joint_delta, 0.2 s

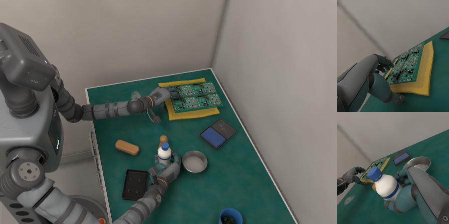R joints 54 31 -93 75 20 16 116, 475 61 61, -19 92 -34, 98 21 1, 42, tips 15 17 124, 21 73 125, 4 75 125, -13 76 121, -28 71 109. L joints 6 13 0 95 140 50 -126, 527 356 48, 42 37 -83, -67 -49 -56, 79, tips 15 1 125, 21 -92 126, 4 -93 126, -12 -93 122, -28 -92 108. Torso joints 741. Camera 355 -599 1143, 11 63 -77, 99 -10 7

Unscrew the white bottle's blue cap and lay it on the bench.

R498500501499499498498485t498529493i499485497m500489496r501495499l500500500 L438515505545478417549502t500500500i500499500m500498500r500499500l499496498
